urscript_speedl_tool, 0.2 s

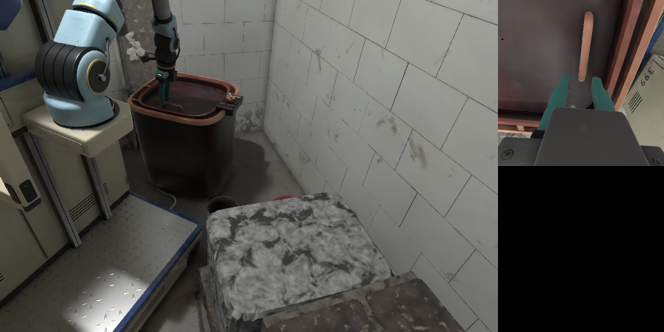R -299 640 1177, -15 99 6, -30 1 -95, 30. Camera 702, 4 63 78, 100 -6 0

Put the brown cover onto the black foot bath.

speedl(in_tool([-0.033, 0.017, -0.186, 0.01, 0.00, 0.00]), a=5)
rq_move(33)
